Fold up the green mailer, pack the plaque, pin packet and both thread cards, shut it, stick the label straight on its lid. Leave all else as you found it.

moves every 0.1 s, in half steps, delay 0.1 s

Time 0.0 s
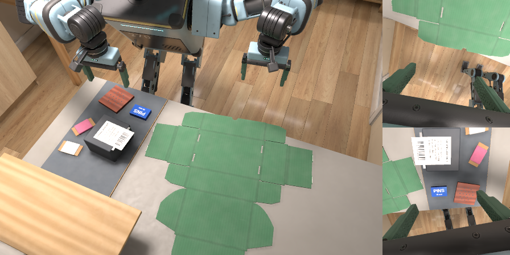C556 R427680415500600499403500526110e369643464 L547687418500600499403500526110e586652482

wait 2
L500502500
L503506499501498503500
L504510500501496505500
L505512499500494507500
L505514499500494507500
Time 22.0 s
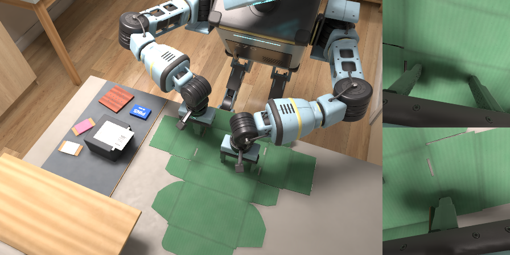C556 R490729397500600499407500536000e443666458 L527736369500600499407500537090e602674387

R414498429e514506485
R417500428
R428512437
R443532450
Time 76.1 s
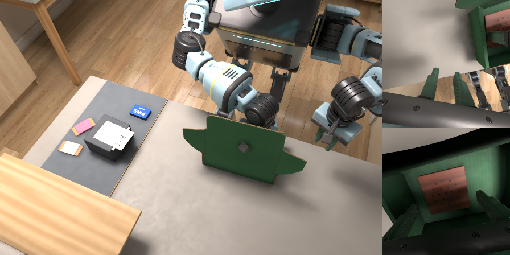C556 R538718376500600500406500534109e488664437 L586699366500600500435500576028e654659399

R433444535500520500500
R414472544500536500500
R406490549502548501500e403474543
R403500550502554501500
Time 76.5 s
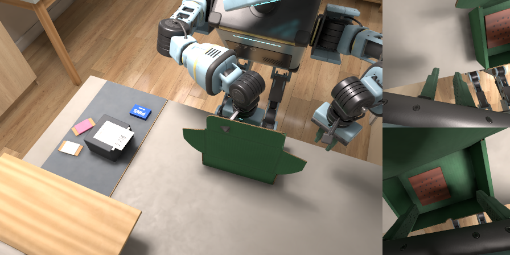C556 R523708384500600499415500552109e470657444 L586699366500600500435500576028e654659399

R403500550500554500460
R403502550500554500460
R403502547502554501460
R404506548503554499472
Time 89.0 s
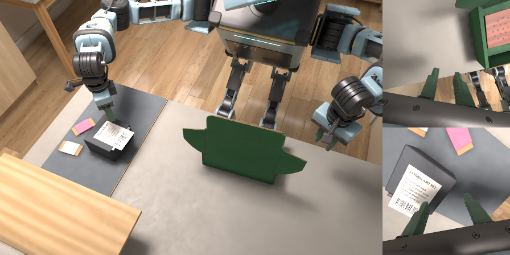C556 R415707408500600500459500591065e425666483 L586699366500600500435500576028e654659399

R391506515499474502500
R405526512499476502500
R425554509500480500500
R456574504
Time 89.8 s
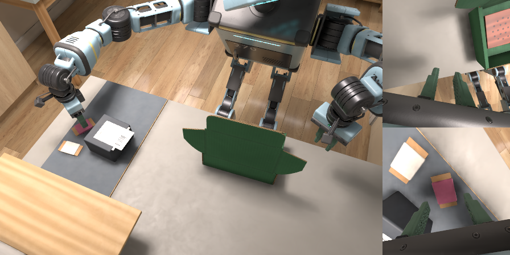C556 R390724412500600500440500580065e426674480 L586699366500600500435500576028e654659399

hold
R496524495500498500500
R494546494
R496550495500498500500
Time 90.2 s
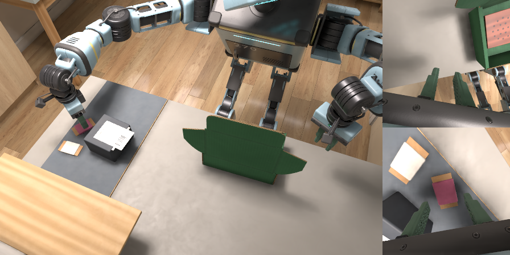C556 R389727411500600500440500580065e426676479 L586699366500600500435500576028e654659399

R499538497
R501520498
R500506500
hold
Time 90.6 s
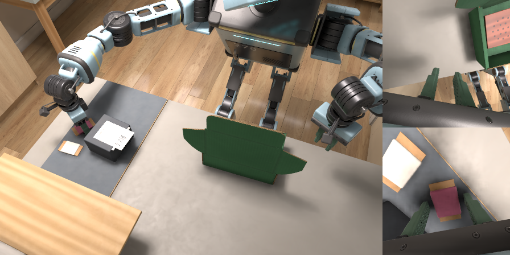C556 R389734411500600500439500579065e426679479 L586699366500600500435500576028e654659399

R500500500500500500460
R500500500500500500460
R500500500500500500460
R500500500500500500460
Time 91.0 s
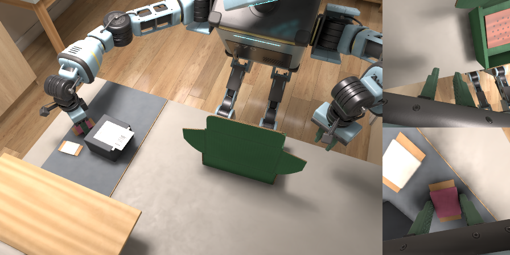C556 R389734411500600500439500579046e426679479 L586699366500600500435500576028e654659399

R500500500500500500490
R500500500500500500490
R500500500500500500490
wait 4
R500454500
R500406500
R505384499
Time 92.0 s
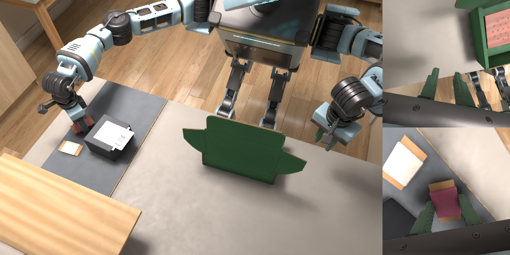C556 R389724411500600499439500579045e426675479 L585699366500600500435500576028e654659399

R518396497
R552428494502494501500
R586462488502490501500e493472528
R603484486500486500500
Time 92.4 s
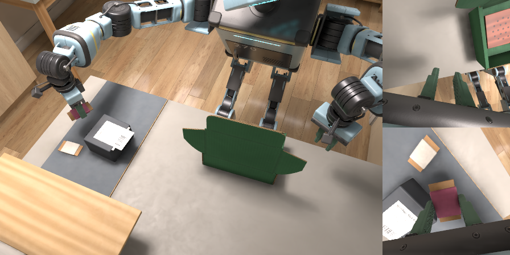C556 R399708409499600500436499577045e427666481 L586699366500600500435500576028e654659399

R610496486501484498500
R612502487501484498500
R613502485499484497500
R614500483499484497500
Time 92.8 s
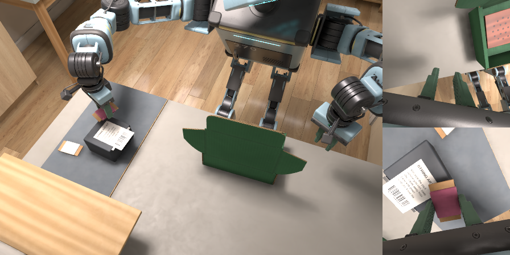C556 R423707406499600500428500569045e426665483 L586699366500600501435500576028e654659399

R614502483501484498500
R611502484500484500500e515488474
R611502484500484500500
R611500484500484500500
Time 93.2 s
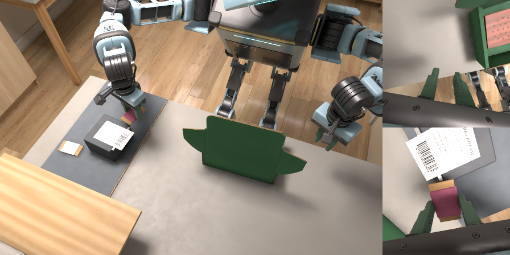C556 R448707403499600500420500560045e429663478 L586699366500600500435500576028e654658399

R610500483501484498500
R610500479501484498500
R609500476500484500500e542486448
R610500474498484499500e548484447
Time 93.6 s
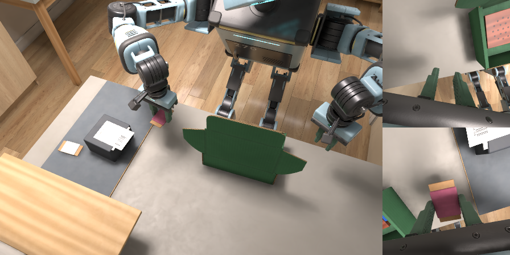C556 R472708399499600500413499550045e437661467 L586699366500600500435500576028e654659399

R608500470498484499500e555488442
R607500468501484498500
R606500465501486498500
R604500461498486499500
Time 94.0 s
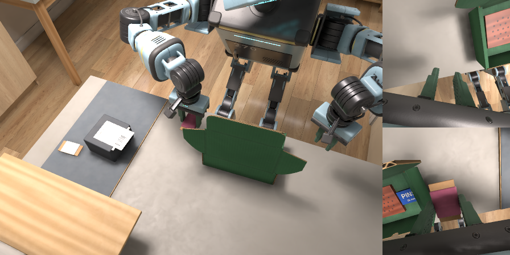C556 R495707392500600501408500539045e450660454 L586699366500600500435500576028e654659399

R605500460498488499500
R605500460
R605502460e595496453
R602504460
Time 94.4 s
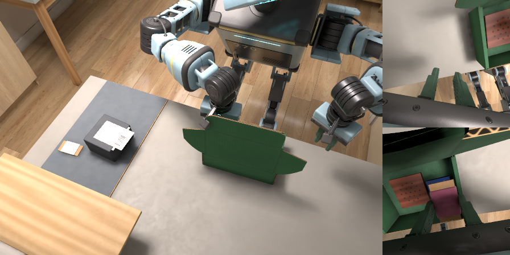C556 R518708384500600500406500534045e469660443 L586699366500600500435500576028e654659399

R599510461
R584540468
R564572475
R534588485
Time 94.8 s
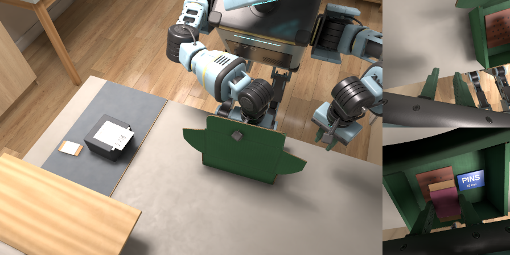C556 R537716377500600500406500534045e487665436 L586699366500600500435500576028e654659399

R512590495
R500574500
R498554499500500500510
R500528500500500500509
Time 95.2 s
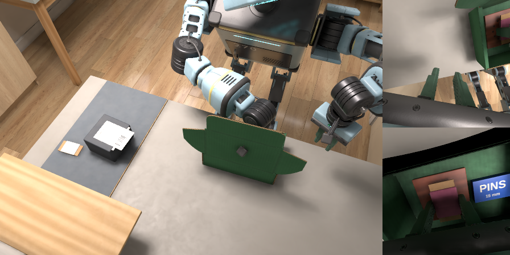C556 R538732376500600500406500534049e488674435 L586699366500600500435500576028e654659399

hold
hold
hold
hold
R498454499
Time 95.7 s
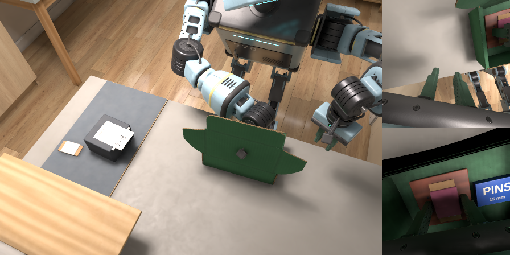C556 R538733376500600500406500534054e488674435 L586699366500600500435500576028e654659399

R497408501
R487392506
R470402512e482442515
R438432522
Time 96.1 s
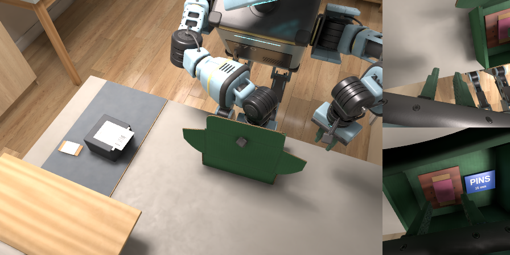C556 R535712377500600500406500534054e486663437 L586699366500600500435500576028e654659399

R414464533
R401486539501512498500
R401494539499524495500
R406500538498542492500
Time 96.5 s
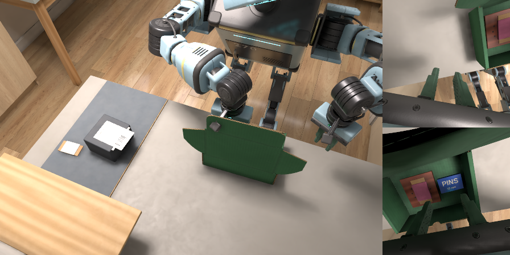C556 R515707385502600499409502542054e465660445 L586699366500600500435500576028e654659399

R408500534497556489540e405498560
R411500533497560489540e415498562
R409500532497562489540e417502570
R408502530496562486526e425508569
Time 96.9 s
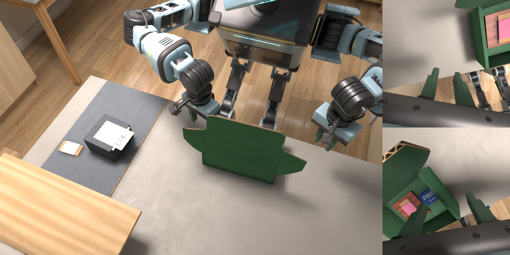C556 R495708392509599493437511577088e445660458 L586699366500600500435500576028e654659399

R407500524496562486500e432508572
R407500520497562489500
R407500517497560489500
R403500511495560488500
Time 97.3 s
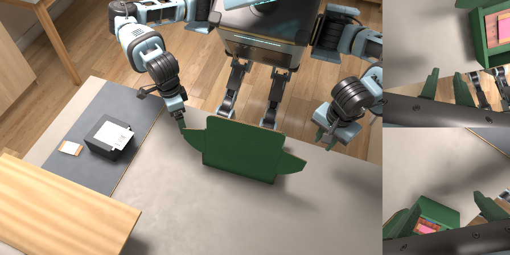C556 R475708397513598485479517596100e432662473 L586699366500600500435500576028e654659399

R404500506495562488500
R404500502495562488500
R404500497495562488500e478504545
R403500492495562488500
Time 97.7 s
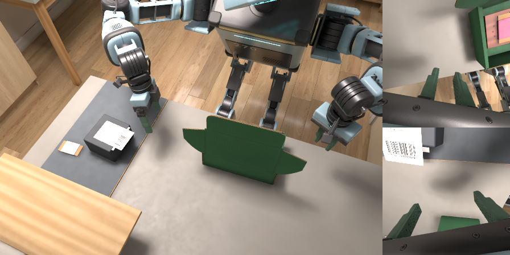C556 R454708397514596475527521594100e425665485 L586699366500600500435500576028e654658399

R404498490495562488500
R405502488497560489500
R405500488495560488500
R404500490495562488500
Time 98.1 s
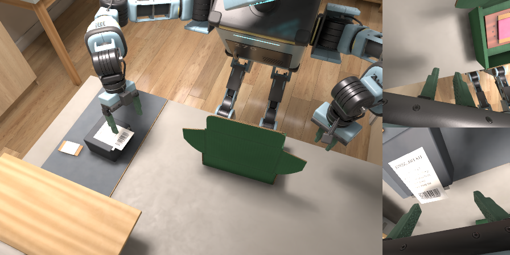C556 R433707394509594467568518571100e423667489 L586699366500600500435500576028e654658399

R404500490495562488500
R407500489495562488500
R405500488495562488500e504494493
R404502490497562489500
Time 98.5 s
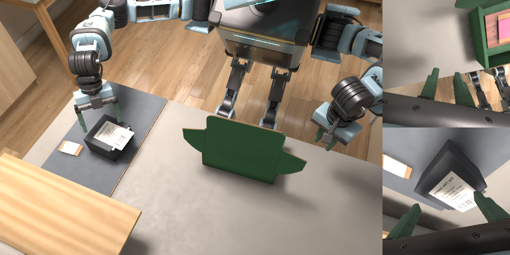C556 R412708392501592462594512532100e423667489 L586699366500600500435500576028e654659399

R404500490497562489500
R405500488495562488500
R408504488494558490500
R418528489496548491500
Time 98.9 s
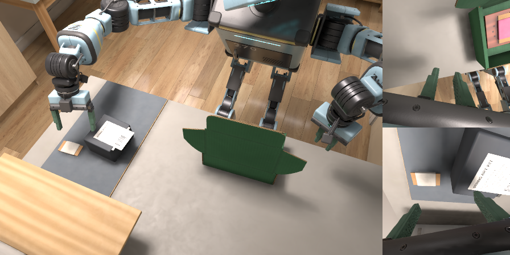C556 R391708390492591460599503486100e426668482 L586699366500600500435500576028e654659399

R433556491499536495500
R461576496499518497500
R488578497
R500548500499500502500
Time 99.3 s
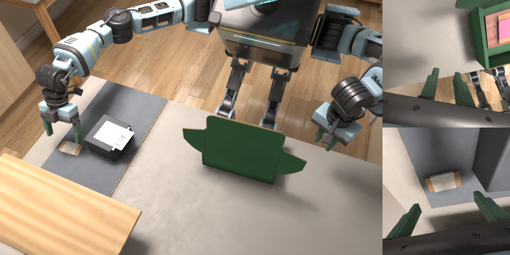C556 R382722389489591461595499470100e427675477 L586699366500600500435500576028e654659399

R503516499
hold
hold
R494514499500500500494
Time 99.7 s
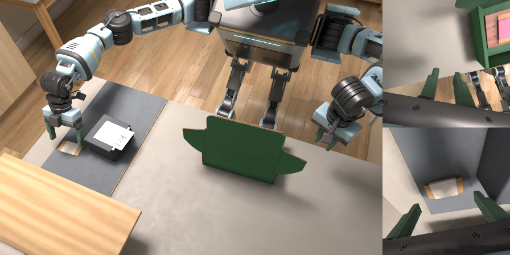C556 R382724389488591461595500470100e427676477 L586699366500600500435500576028e654659399

R490526497500502500500
R495532497
R498530499500502500500
R500528500
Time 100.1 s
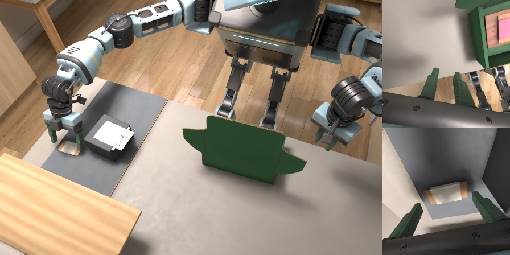C556 R381730388487591461595500469094e427679476 L586699366500600500435500576028e654659399

R500524500
R500516500
hold
hold
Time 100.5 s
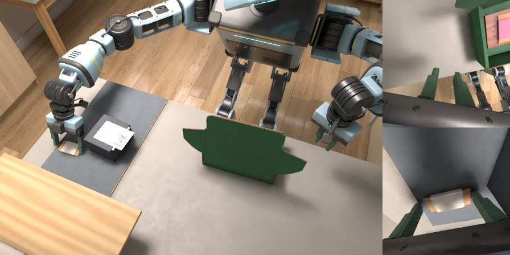C556 R381733388487591461595500469094e427680476 L586699366500600500435500576028e654659399

R500502500500500500460
R500502500500500500460
R500502500500500500460
R503502499501500498460
R503502499501500498490
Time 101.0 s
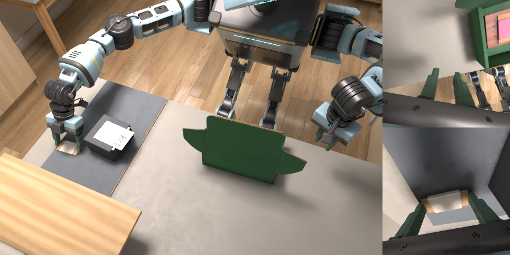C556 R380733388487591461595501469079e427680476 L586699366500600500435500576028e654659399

R501502498500500500490
R501502498498500499490
hold
R500502500
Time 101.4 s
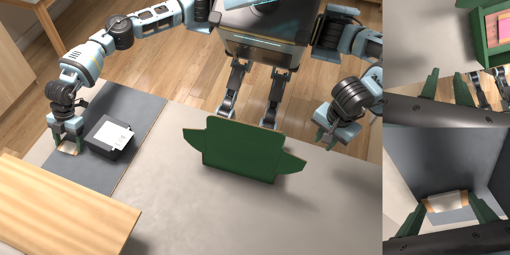C556 R381733388487591461595500468079e427680476 L586699366500600500435500576028e654659399

hold
hold
R500456500
R497410501
R499386502
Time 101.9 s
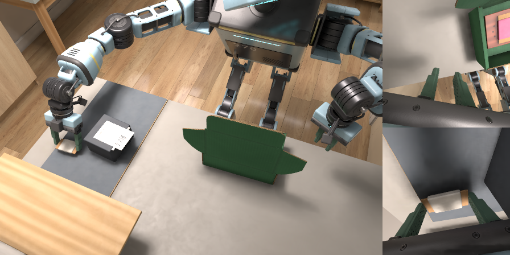C556 R380724388487591461595500469079e427676476 L585699366500600500435500576028e654659399

R506396501
R530422504502500501500
R556452507e485462545
R577474511500490500500
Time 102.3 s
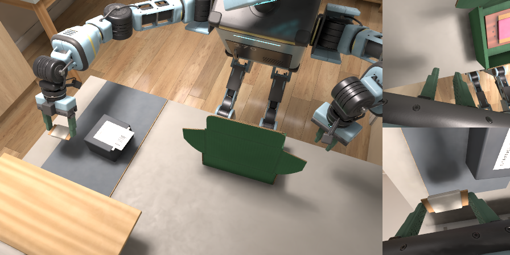C556 R387706389486591461595501468079e427667480 L586699366500600501435500576028e654659399

R597488513501476498500
R606498513501464498500
R609502513500458500500
R609502513500458500500
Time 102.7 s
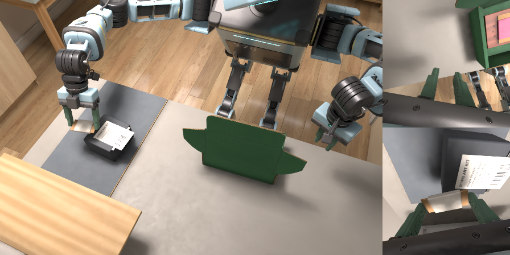C556 R409705392495591459600501491079e423666490 L586699366500600501435500576028e654659399

R611500512499458497500
R611502512499456497500
R610504511501456498500e500496504
R610502511501456498500
